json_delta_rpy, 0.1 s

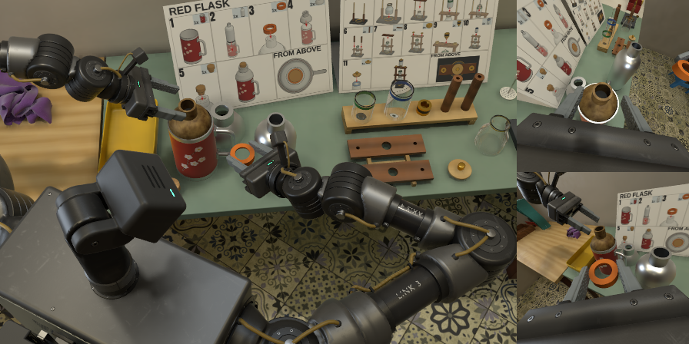R 451 7 280, 37 82 -43, 91 -41 0, 49. L 517 209 261, 52 -59 -62, -75 -66 0, 68. Base. Camera -149 -326 1320, 47 23 -85, 44 -90 0

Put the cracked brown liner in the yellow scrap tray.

{"right": {"grip": 0.36}, "left": {"position": {"x": 3.7, "y": -4.7, "z": -6.8}}}
